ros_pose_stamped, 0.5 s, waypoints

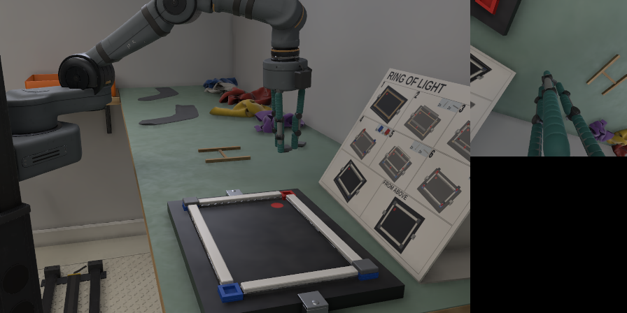R 393 -488 83, 6 -1 -100, -55 83 -4, 32. Base. Camera -583 -910 381, 83 47 -30, 50 -87 0
pose: {position: {x: 0.3935, y: -0.4882, z: 0.0827}, orientation: {x: -0.288, y: 0.957, z: -0.011, w: 0.026}}
gripper: {position: 0.0322}
base: {forward: 0.0000, left: 0.0000, turn_left: 0.000}

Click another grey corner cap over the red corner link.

pose: {position: {x: 0.2635, y: -0.5506, z: 0.0799}, orientation: {x: -0.287, y: 0.958, z: -0.010, w: 0.026}}
gripper: {position: 0.0230}
base: {forward: -0.0005, left: -0.0006, turn_left: 0.000}
